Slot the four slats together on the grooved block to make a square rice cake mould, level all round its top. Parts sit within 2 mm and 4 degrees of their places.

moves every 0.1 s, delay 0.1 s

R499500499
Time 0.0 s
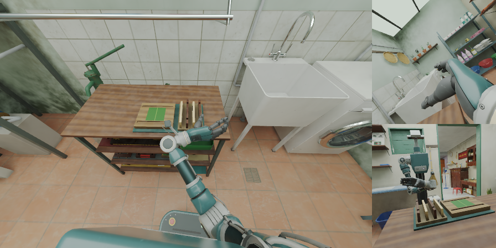C551 R527604343558501581575461446096t515488623i521606624m504606625r487607622l472604602e525634252

B500503500
B500512500
R499499499 B500525500
B500538500
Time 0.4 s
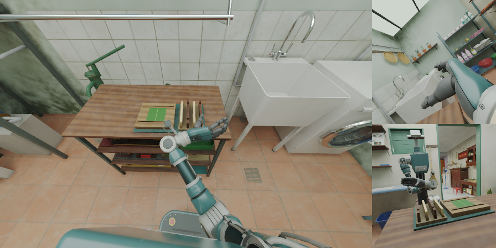C551 R527604343558501581575462447096t515488623i521606624m504606625r487607622l472604602e524634252

B500549500
B500557500
B500562499
B500564499
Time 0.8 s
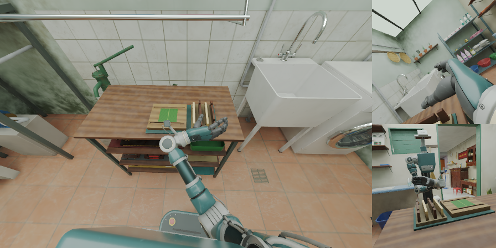C551 R527604343558501581575461447096t515488623i521606624m504606625r487607622l472604602e527634252

B500565500
B500562500
B500557500
B500548500
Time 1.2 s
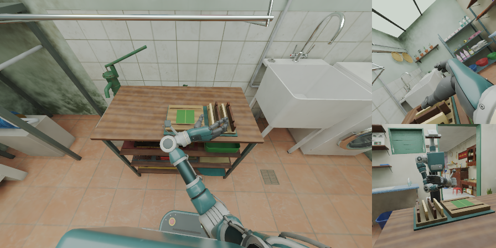C551 R527604343558501581575461447096t515488623i521606624m504606625r487607622l472604602e528634252

B500538500
B500526500
B500514499
hold
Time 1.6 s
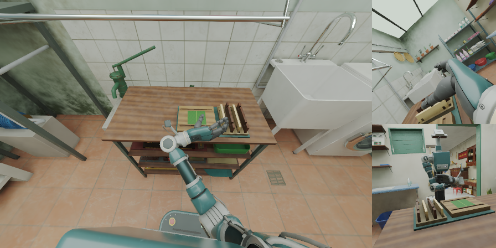C551 R528604343558501581575461446096t515488623i521606624m504606625r487607622l472604602e526634252

hold
hold
hold
hold
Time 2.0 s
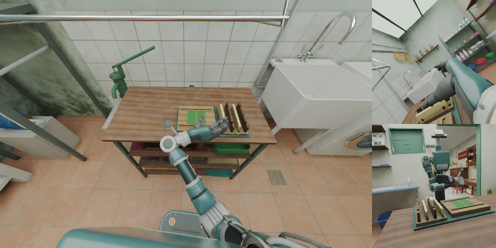C551 R527604343558501581575461446096t515488623i521606624m504606625r487607622l472604602e524634252

Rt507507502m500491500r500494500l500494503
Rt506516502i501494502m500482501r500484503l499488506
Rt504529503i501482504m499482501r498482503l496484507
Rt501531501i501482504m499485501r496482501l496484506
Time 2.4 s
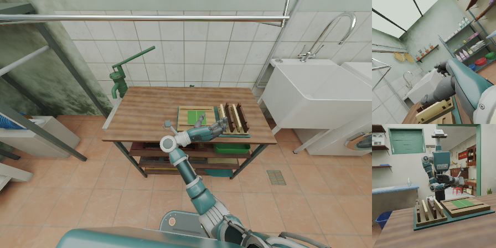C551 R527604343558501581575461447085t521498625i522603625m504594626r487597623l471597606e525634252

Rt500526499i500482503m500483498r498482500l497484504
Ri499484501m501483497r500482499l499484503
Rm501483496r502483497l501484502
Ri500494500m501484495r502483496l503485500
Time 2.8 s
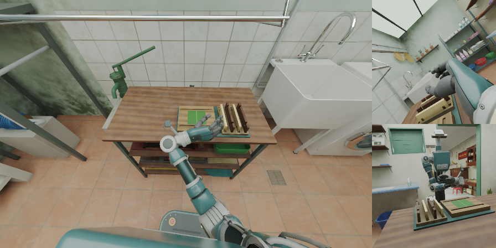C551 R527604343558501581575461447034t521528625i522579629m504574624r485574624l467576612e525634252

Ri500496499m501485494r502484495l505486499
Ri500497499m501485493r502485494l506486498
Ri500497499m500486492r502485493l506486497
Ri500495499m500487491r502486492l506487496
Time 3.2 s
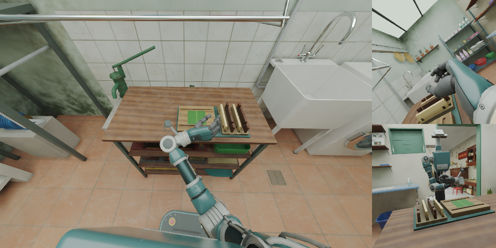C551 R527604343558501581575461447020t521529625i521573628m505555617r488554617l473558611e525634252

Ri500495498m500488490r502487491l505487495
Ri500495498m501489489r502488490l505488494
Ri500496498m500490489r502488489l504490494
R500499498m500491488r501489489
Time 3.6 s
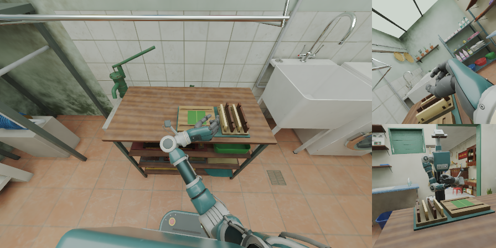C551 R527604343558501581575461447009t521529625i521567626m505540604r490538606l479542605e525634252

Rm500492488r501490488l503496496
Rm500495490r501493489l503497496
R499500499m500498492r501496491
Rm500500494r500498493l503498496
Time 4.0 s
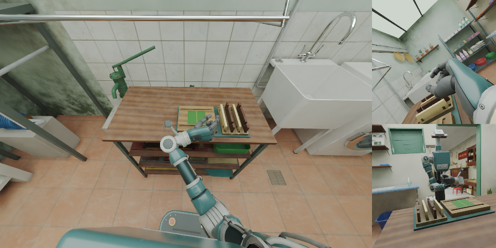C551 R527603343558501581575461447004t521529625i521565625m505531590r492527592l480535600e525634252

Rm500501494r500499494l502498496
R499499500m500501495r500500494l502498496
R499498506498497498500m500501495r500500495l502498496
R497496516495493495500m500502495r500501495l503498496e513500509
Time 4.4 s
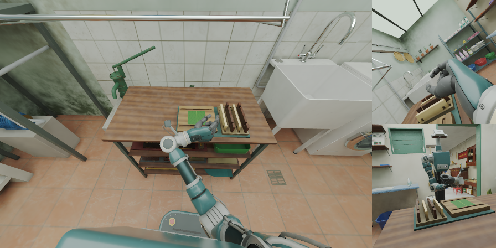C551 R527603343558501581575461447004t521529625i521565625m505532583r492526584l481532595e525634252

R495493528491487492500m500502495r500501495l503499496e524499516
R492491539488483488500m500502495r500501495l503499496e533496522
R488489547485479482500r500502496l502499496e540493526
R484490552482476476500r499502496l502499496e548489529
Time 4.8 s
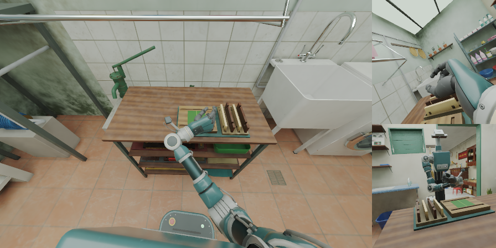C551 R524601356542506590577445467006t521529625i521565625m505534577r492527578l482531590e533634258

R481491553480473471500r499502496l502499496e556484531
R481494550479473466500r499502496l502499495e561477532
R483499545479473462500r500502496l502500495e564469530
R488504538480474460500r500502496l502500495e565462527
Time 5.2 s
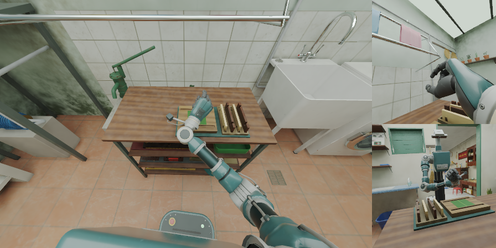C551 R516599378514520597550414510006t521529625i521565625m505534576r491529572l482529585e553627270

R496508530481476459500r500503496l502500495e564457522
R505510521483478460500l502500495e561454516
R513510514486479463500l502500495e557452510
R520509507488481467500l502500495e551453504
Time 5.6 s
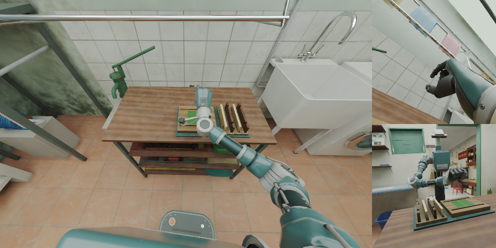C551 R515604389501540592491409540006t521529625i521565625m505534576r491533568l482529579e577611280

R524507502490484472500l501500495e544457499
R524504498492487478500l501500495e535463495
R522502496494489483500l501501496e527469494
R517500496495492488500l501501496e520477494
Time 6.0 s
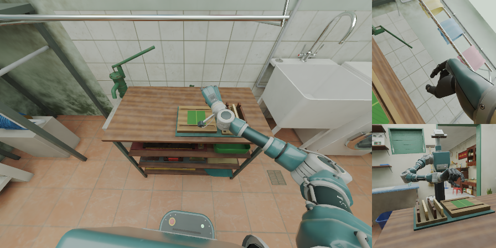C551 R525607390499551586452425545006t521529625i521565625m505534576r491533567l482529574e595595280

R511500497497495493500l501501496
R504499498l501501496
Rl501502496
Rl501502496
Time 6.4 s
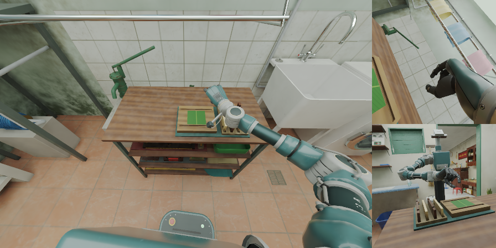C551 R529607389498554584442431544006t521529625i521565625m505534576r491533567l481530569e600588278

Rl501502496
Rl501502496
R499499499500500499500l500502496
R499499500500499499500l500502496
R498498501501496498500l500502496
R497497502501493496500
